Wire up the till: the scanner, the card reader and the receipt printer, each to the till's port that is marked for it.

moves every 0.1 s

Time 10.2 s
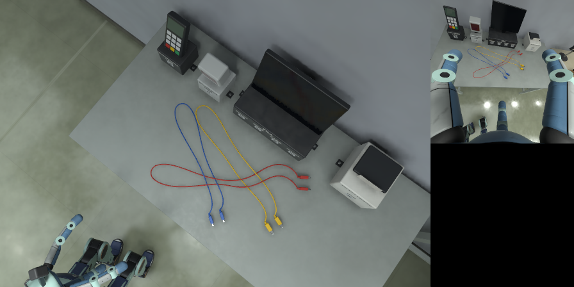C581 R434680219563555555553520418142t500418647i571541647m429541647e318652144

Rt500501500i499500500m501500500
R500499500t500512500i490494500m510494500
R500498500
R500498500t500510499i491495499m509495499
Rt500507499i491495499m509495499
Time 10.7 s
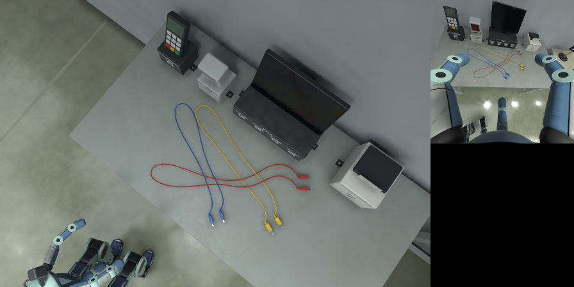C581 R434680219563555555553520418121t500431647i559534647m441534647e318652144

Rt500506500i490495500m510495500
Rt500505500i490494500m510494500
Rt500506500i489494500m511494500
Rt500507500i490494500m510494500
Rt500508500i490494500m510494500
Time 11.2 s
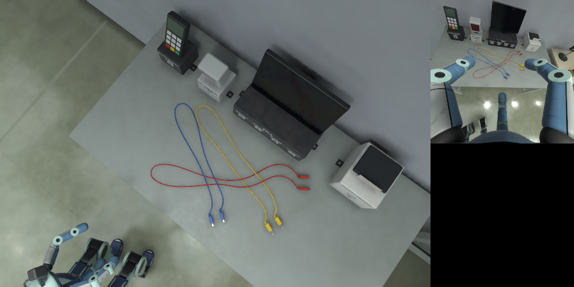C581 R434680219563555555553520418090t500441646i544525647m456525647e318652144

R500499500t500509500i490494500m510494500
R500493500t500509500i490494500m510494500e500494499
R500484500t500509500i490494500m510494500e501486498
R501479501501500500500t500511500i490494500m510494500e501480497
R501483502t500512500i490494500m510494500e501481497
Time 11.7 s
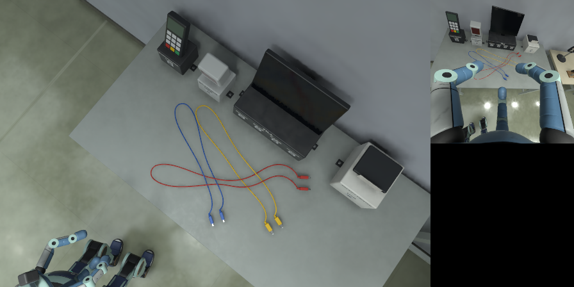C581 R434672219563554555553521418058t500457647i529517647m471517647e318647143

R500491501499500500500t500512500i489494500m511494500e502487497
Rt500512500i495497500m505497500e502495498
Rt500512500i495497500m505497500
Rt500512500i497498500m503498500
Rt500505498i490494496m510494496
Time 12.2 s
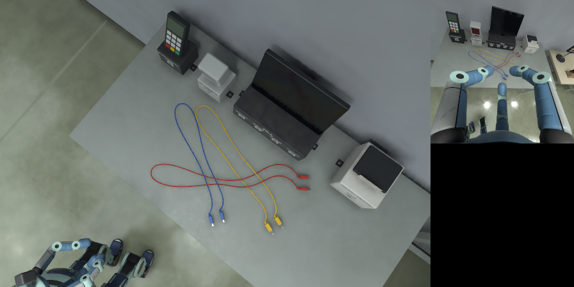C581 R434671218563555555553520418031t500476647i520511647m480511647e319644142

Rt500502500i499499500m501499500
Rt500506498i493496497m507496497
Rt500500501i503502502m497502502 B502497498
R500500499t500503499i496498498m504498498 B505492495
Rt500499502i504502502m496502502 B508487491
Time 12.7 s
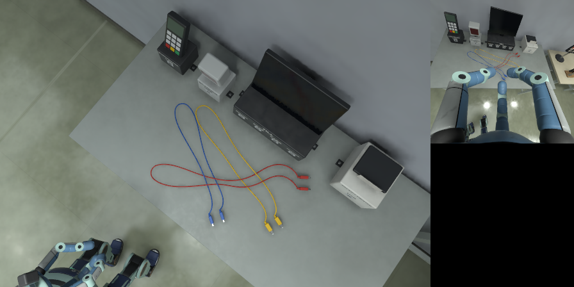C581 R436671218564555554553520417021t500479646i515509645m485509645e320644143

Rt500500501i503502501m497502501 B511484488
B513480486
B515476483
B517473481
B519469479
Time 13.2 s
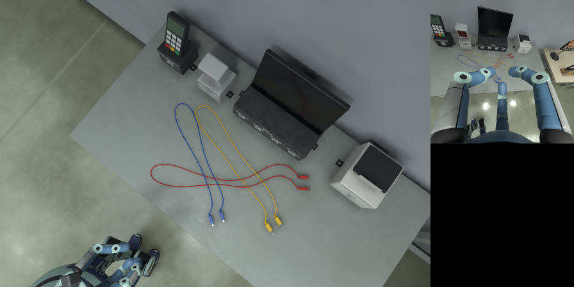C581 R452671217567555550548520415027t500478647i519511646m481511646e332644149

B520467477
B522465475
B523463474
B523463474
B523462474
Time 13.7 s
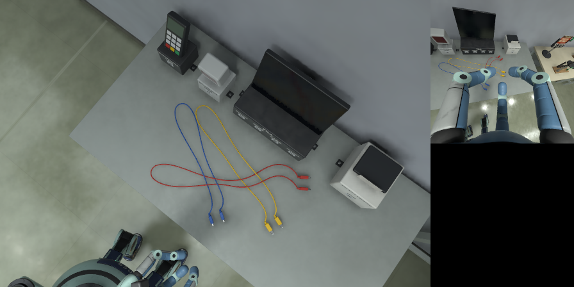C581 R480671213571555544540520410027t500478647i519511646m481511646e354644156

B523462474
B523463474
B523464475
B521466477
B519468478
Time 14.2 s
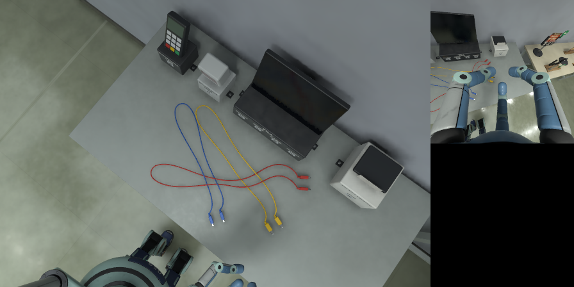C581 R510671205575555536530520407027t500478647i519511646m481511646e376644161

B518471479
B516474481
B515477484
B512481487
B510485489
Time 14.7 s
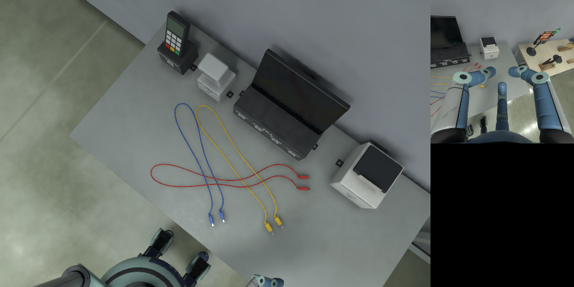C581 R527671199577555531524520405027t500478647i519511646m481511646e392644164

B507489492
B504494496
hold
hold
hold
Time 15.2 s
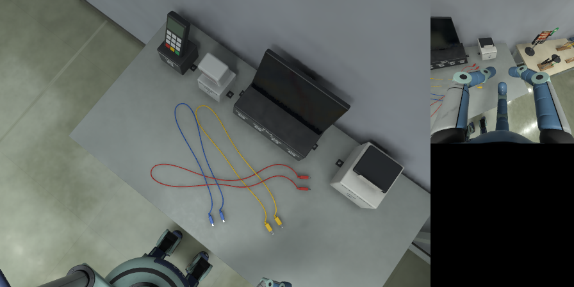C581 R530671198578555530523520405027t500478647i519511646m481511646e396644164

hold
hold
R504512508501498501500t500497500i503501500m497501500
R507526516502496501500
R510537523503495501500i502501500m498501500
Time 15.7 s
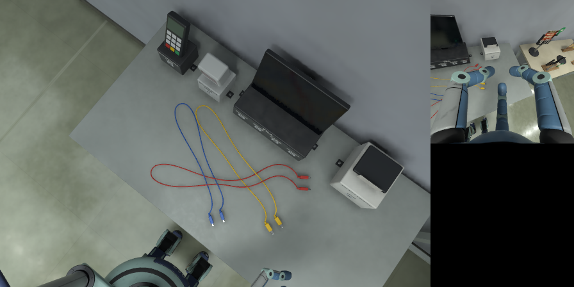C581 R532678202576555534526522406032t500476647i521512646m479512646e398643163

R512543527504495501500
R513548531503496500500
R513547531502497499500
R510540527500499499500
R508533521498501499500
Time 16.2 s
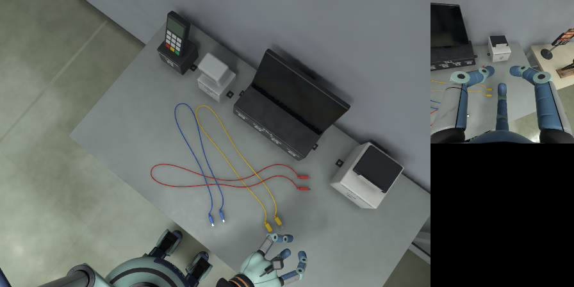C581 R538700216574554540531525408033t500475647i521512646m479512646e416636160

R507528519497500499500
R507527520496501499500
R508531521493502499500
R508533521491503499500
R510538524488504499500
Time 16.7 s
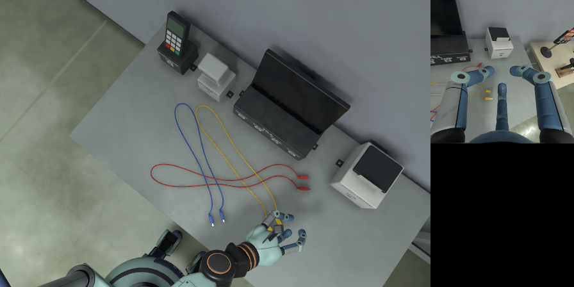C581 R543719228577557529527512405033t500475647i521512646m479512646e436633166

R513544528484506498500
R515550529481507498500
R516553528478508499500
R515551523479509499500
R514550518480509500500
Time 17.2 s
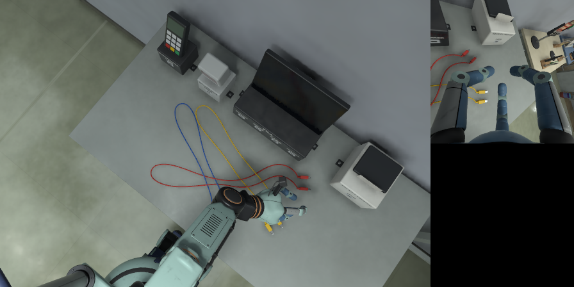C581 R552747241579561495512475404033t500475647i521512646m479512646e465641197

R513544511483508500500
R511535504487507500500
R507521501493504500500
hold
R500501499500500500500
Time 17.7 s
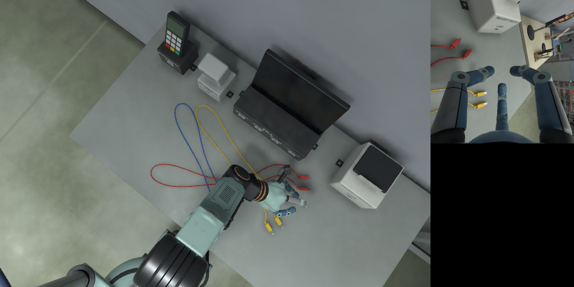C581 R556760242578559478505459409033t500475647i521512646m479512646e476654214

R500500499
hold
R500505504
R500513511
R500523517
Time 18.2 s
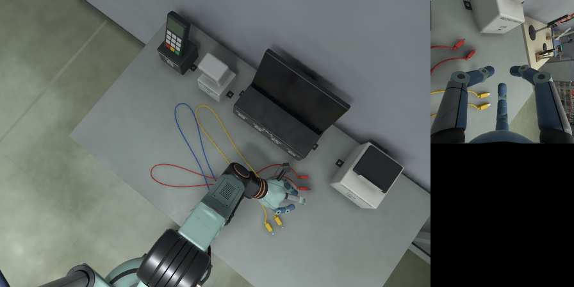C581 R556764245578559478505460409033t500475647i521512646m479512646e477656216

R500530522
R499532524
R499530523
R499526519
R499521515
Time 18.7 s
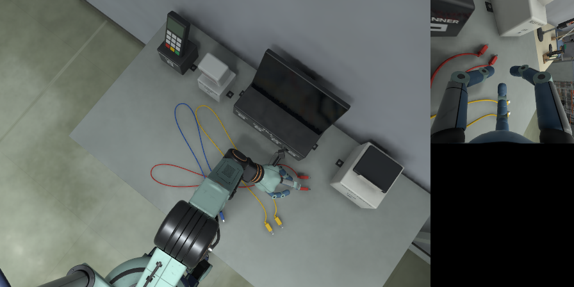C581 R555779256578559477504459409033t500475647i521512646m479512646e481670229

R500514510
R500506504
hold
hold
hold
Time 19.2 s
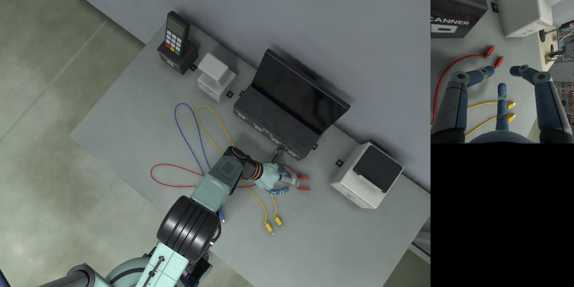C581 R555782259578559478505460409033t500475647i521512646m479512646e482673232

R508505498500501500500
R515511496
R520515494500501500500
R522516494
R520517494500501500500
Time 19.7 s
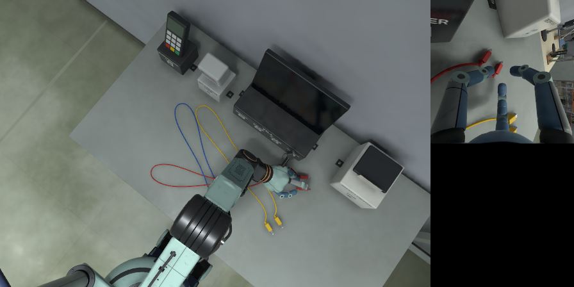C581 R564788256577559476503459409033t500475647i521512646m479512646e487679232

R515516496
R511514497
R506511498t500506500i495497500m505497500
R503507499t500512500i490494500m510494500
R501504500t500512500i490494500m510494500
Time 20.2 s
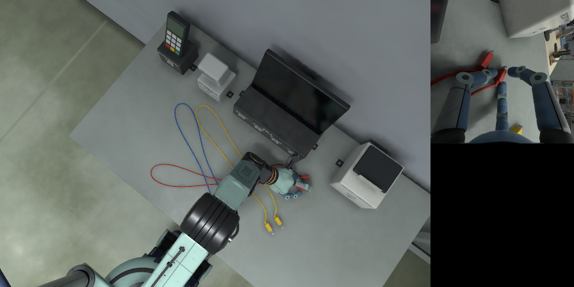C581 R569795255577559476502459409023t500481647i517510647m483510647e492685233

Rt500503499i497498499m503498499
R500501500t500506497i493496496m507496496
Rt500508496i490495494m511494494
Rt500509496i490495495
Rt500507497i493496497
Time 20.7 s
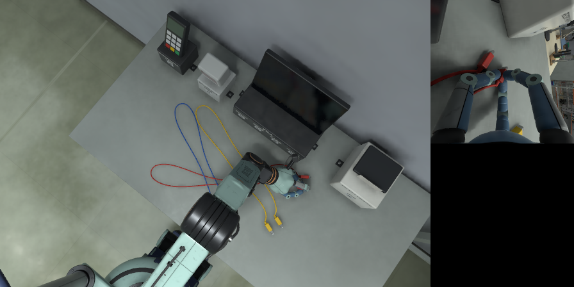C581 R569795255577559476502459409007t500488646i509505644m489507646e492685233

Rt500504498i497498499m505495497
hold
Rt500505498i496497498m505494497
Rt500504498i497498498m504494497
hold
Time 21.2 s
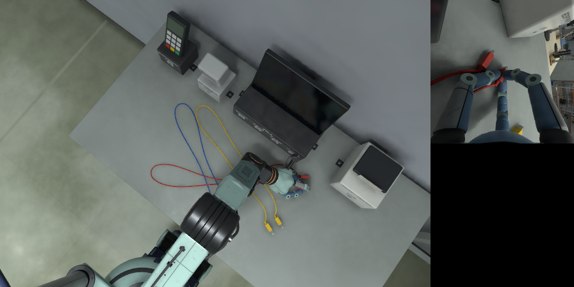C581 R569795255577559476502459409008t500487646i509505644m489507646e492685233

hold
Rt500505498i498498499
R500498500
R500495500
R500492500
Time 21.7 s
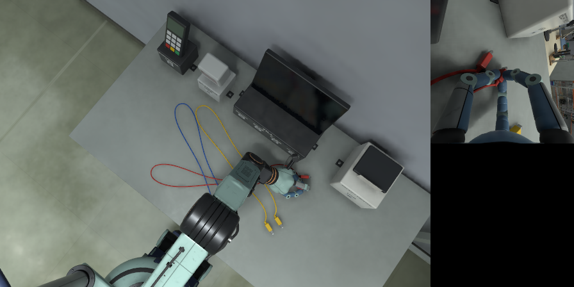C581 R569794255577559476503459409008t500487646i508504644m489507646e492685233

R500489500
R500487500
R500486500
R501487500
R500489500
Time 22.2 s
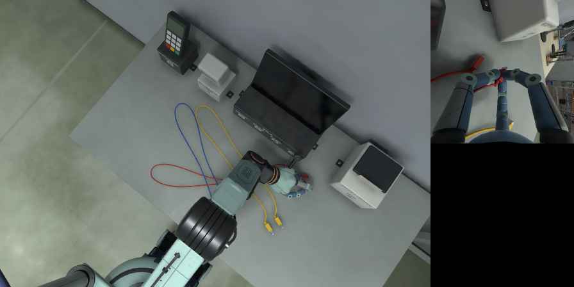C581 R569787255577559476503460409008t500487646i508504644m489507646e490680231

R500494500
R500498500m504494497
hold
hold
R501493499508497508500
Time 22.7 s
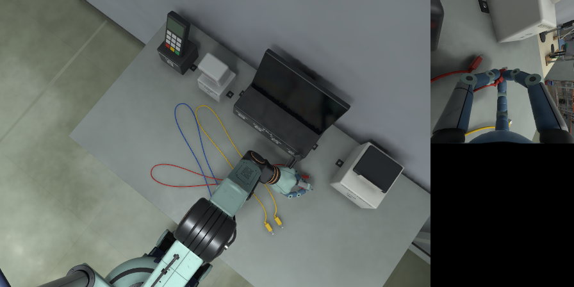C581 R569786255576560477504461408007t500487646i508504644m488506646e490678230

R501487498516494515500
R502484496520493517500t500506497m504494497
R502487496521493517500t500507496i497498498m505493496
R503488496522493516500t500508496i496497498m506492496
R504489495522493515500m507492495
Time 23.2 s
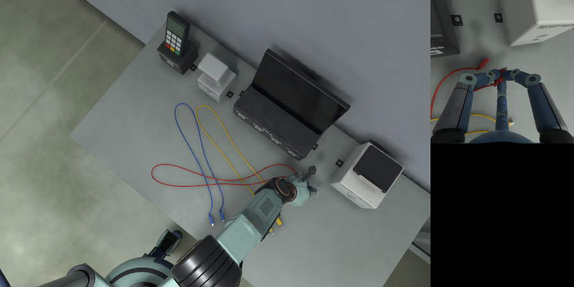C581 R570780254556582513522501402007t500487646i507504644m488506646e491662213

R505491494522493513500
R505493493523493512500
R506494492524493511500
R506495492524494509500
R507497492525494508500
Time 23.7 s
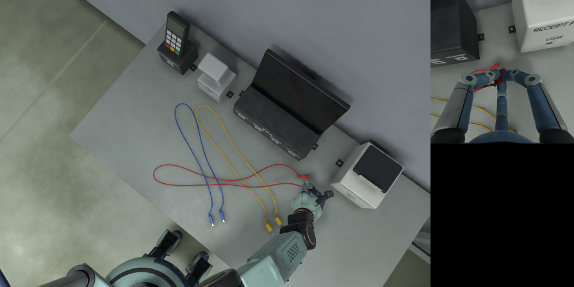C581 R572776252536576554529546416007t500487646i507504644m488506646e498660199

R508498492526494507500
R508499491526494505500
R509501491527495504500
R510503492528495503500t499509495i498497498
R510505492528495501500
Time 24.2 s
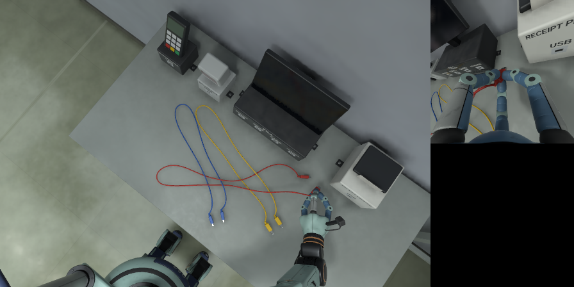C581 R577775248524543587531581451007t500487646i507503644m488506646e514672188

R510508493527495499500
R509510494526495498500t499508496m507492495
R506507496517497499500
hold
R499501500t499507497i499499499m506493496
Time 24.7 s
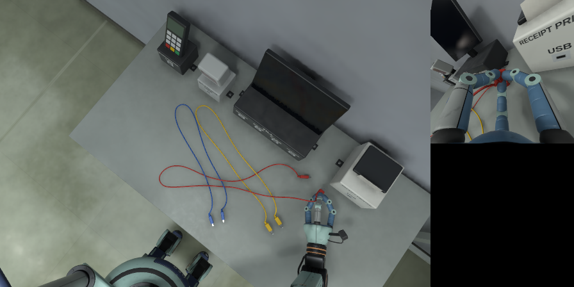C581 R579777246520516597534591478007t500487646i508503643m488506646e526691184

R499501500t499506497i501500500m505495497
Rt499506497
Rt499506497
R505503496t499506497
R514509491
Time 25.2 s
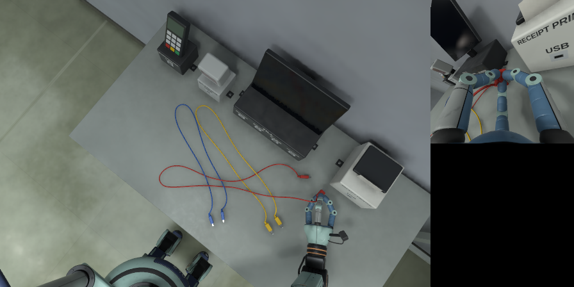C581 R580778246520516597534591478007t500487646i509504644m489506646e526692183

R524515484
R531519480
R532520480
R531519481t499507497i498499500m505493497
R526514489t499508496i497498499m506492495
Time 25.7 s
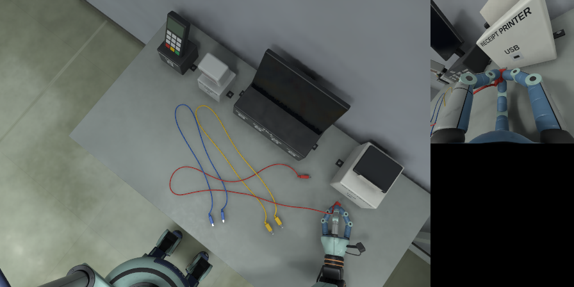C581 R597788235519516597534591478007t500487646i508504644m488506646e532708176

R520509499t499509496i496498498m507491495
R513504504t499508496i497498498m508491495
R505501503t499508496
hold
Rt499506498i501500501m505494497
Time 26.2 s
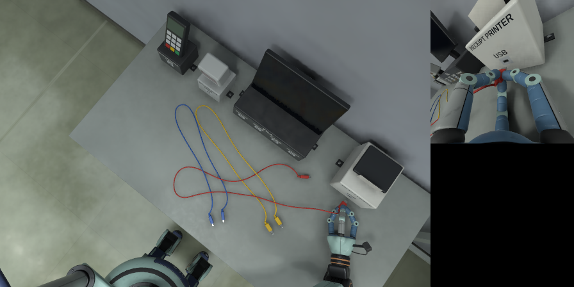C581 R602790236519516597534591478007t500487646i508504644m489506646e533714175

hold
Rt499506497
Rt499506497i500499500
hold
hold
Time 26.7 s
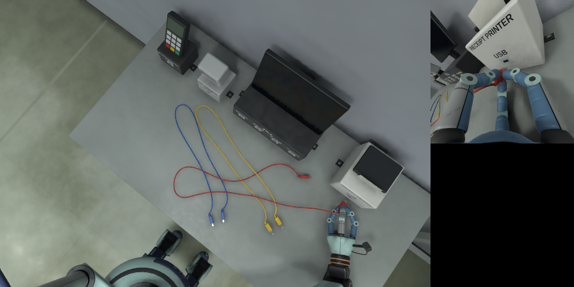C581 R602790236520516597534591478007t500487646i509504644m488506646e533714175

R506498504500495501500t499506497i499499499m506493496
R511497507499491502500t499507497i498499499
R509498507499493502500t499507497
R505500505t499507496
R502501504t499507496
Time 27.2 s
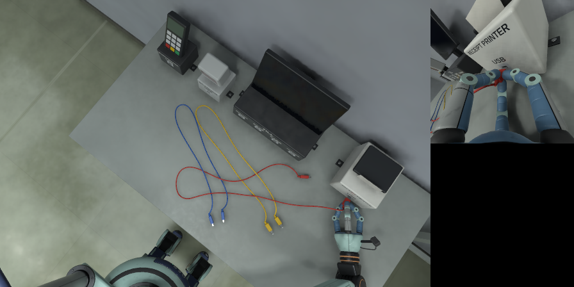C581 R605789239510517598534592481007t500488646i508504644m488506646e534720176

R500502504
R500501503
R501501503
R501501503t499507497i497499499m507492495
Rt499508496i496499498m508491494
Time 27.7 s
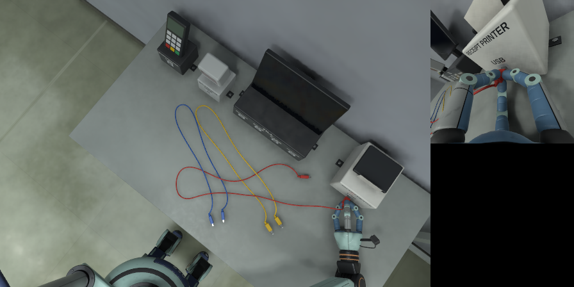C581 R605790240510517598534592481007t500488646i508504644m488506646e534721176

Rt499508496
Rt499508496
Rt499510495i494498497m510490493
R501501502501500501500t499513493i489495493m514487490
R502501502502500503500t499514493i488494493m515486489
R502501503502500503500t499514493
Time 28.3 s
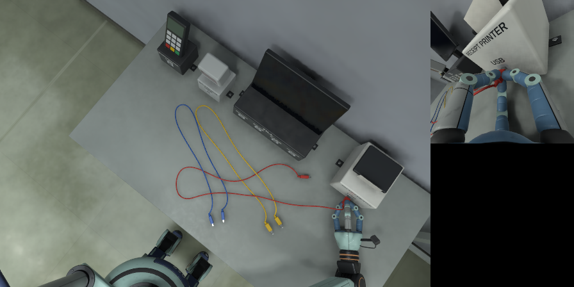C581 R605790240510516598533593482006t500488645i508503643m489506646e534723176

R502501504t499514493
R501500504499502498500
R501499505496505495500t499514493i490495494
R500499506495508494500t499514493
R500500506496511494500t499513493
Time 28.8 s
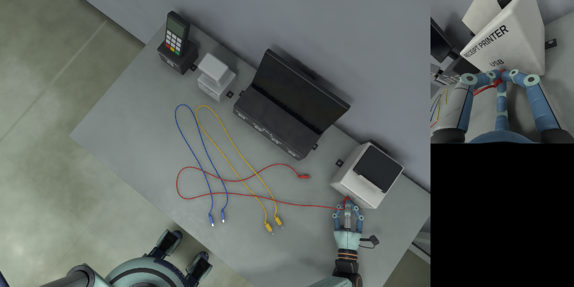C581 R606789240516517597535591478004t500488645i506503643m489506645e533717177

R500500505498514497500t499513493i492496494m514486489
R499501504501515500500t499513493i493496495
R499501504503516503500t499513493i494496496
R500501503503516504500t499513493i494497496
R500501503502514503500t498513493m513486490
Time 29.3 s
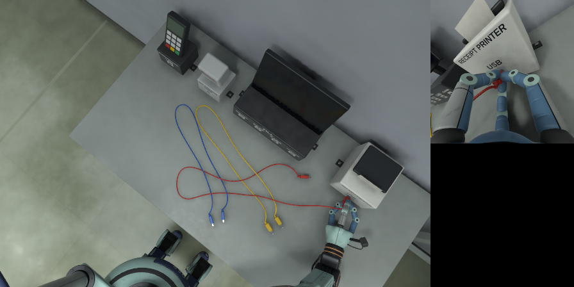C581 R606789241541517590528591470004t500488645i505502642m489506645e531707182

R501501503501511501500t498513493i494497497
R501501502500507500500t498513493m513485490
Rt498513493i495498497
Rt498513493
Rt498513493
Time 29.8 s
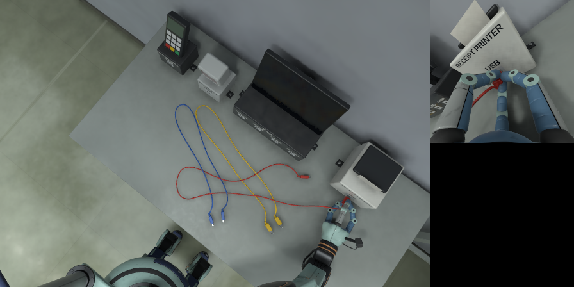C581 R605790241552517584523592468003t500489645i505502642m489506645e530704185

Rt498518490i491496494m518482485
Rt498526483i482490485m528477474
R503500503t498527481i480489483m529476471
R504501504t498527481i481490484m529476471
R505502504t498526481i482490485
R506502505t498525483i481490485
R506502507t498525483
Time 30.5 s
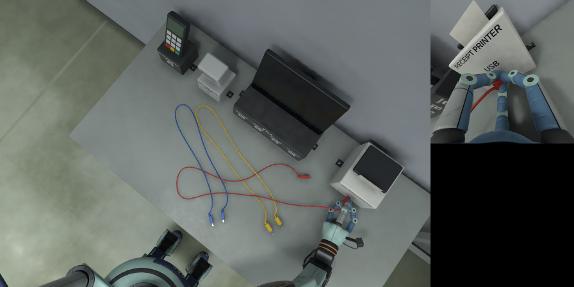C581 R606790241552516584523592468002t500489644i504502641m490506644e530705185

R506502508t498526483i482490485m528476472
R507502509t500525483i476487478m531482473
hold
hold
Rt500524484i478487480m527478474
hold
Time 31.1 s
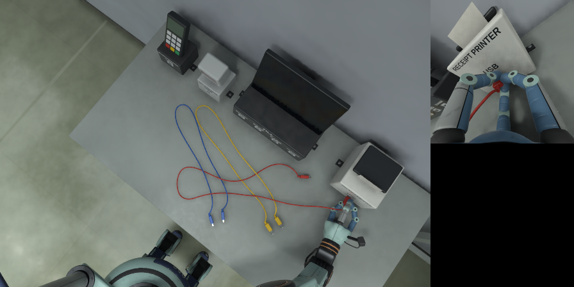C581 R607790241552516584523592468000t500491643i502502640m494509644e530706185

hold
hold
R503502507m526476474
R504501508
R504501509
R505501509
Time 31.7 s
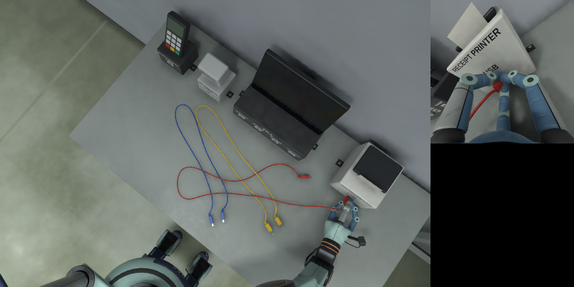C581 R608790242552516584522592468000t500491643i502501640m494509644e530706185

R506500510m527478474
hold
hold
Rt500521487m523478476
Rt500491504i511506507m493495504
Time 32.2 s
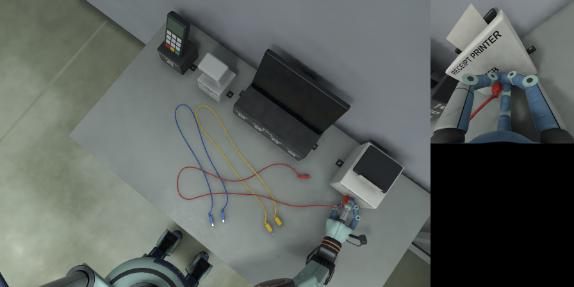C581 R609789243552516584523592468000t500493642i501501639m498511643e530706186

Rt500502499i498498500m504488496
R502501506t500513492i486491489m517481484
Rt500518489i480488484m524478476
R501500504t500513493i487492490m518482483
R501499503t500508496i492495495m512485489
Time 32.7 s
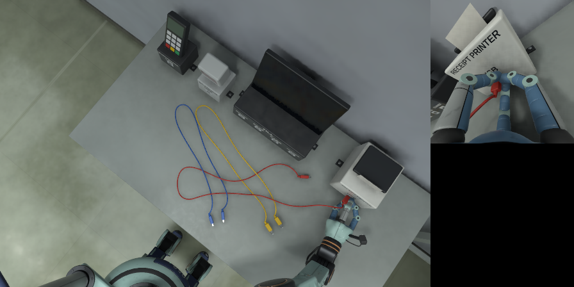C581 R609790243552516584522592468000t500491643i501501640m496510644e530706186

R500499502t500506498i495497498m509488492
Rt500504498i497498499m507489493
Rt500502500i500500501m504491496
R501499502t500497502i507504504m497495500
Rt500494503i512507506m492498502
R501498502499499500500t500493503i512507506m491498502
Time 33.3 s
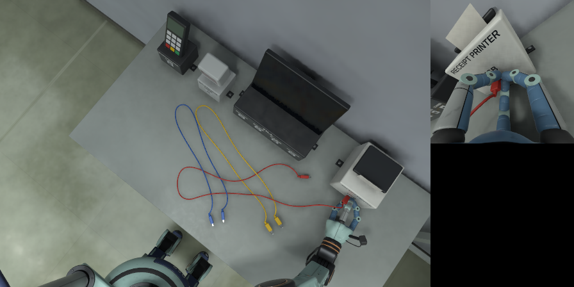C581 R609790242552517584522592468005t500490644i509505644m493510645e530705186

R500497501493499502500t500492504m493500502
R499496499486498502500t500487503i509505502m488502501
R498495498482495494500t500480503i514508501m485503500
R498495497481492487500t500480502i511506500m486502499
R498495496481491483500t500484502i505503501m493501500
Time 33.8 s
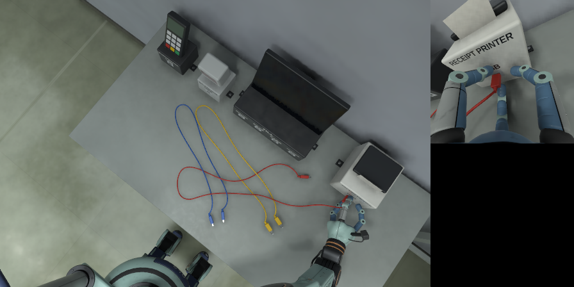C581 R607788241549533581532579448036t500473647i522513646m477512646e527696185

R498496495482490481500i501500500m500501500
R496496496483490480500t500502500i499499500m503500500
R495496496485490480500t500508499m503500500
R494496496486491480500t500508499
R493498496486491479500t500505499
